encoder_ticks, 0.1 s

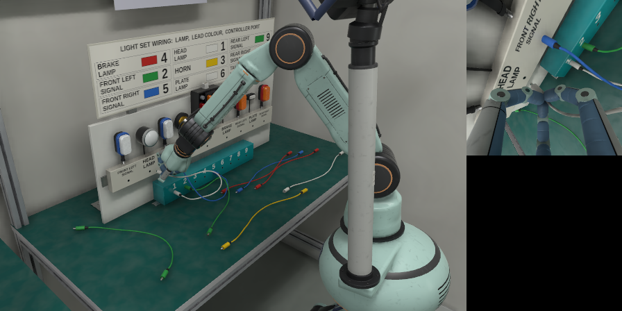R joints -24 25 109 -85 20 -75, 566 182 146, 63 -5 -78, -78 4 -63, 2, tips 0 -8 130, 9 2 133, -10 3 133. Torso joints 254. Base. Camera -292 937 774, 54 -71 -44, -79 -62 2
1771,2333,3286,1078,2281,1190,2,0,-8,130,9,2,133,-10,3,133,254,0,0,2048

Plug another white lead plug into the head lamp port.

1774,2364,3251,1077,2277,1187,0,0,-6,128,-2,-2,126,1,-1,125,254,0,0,2048
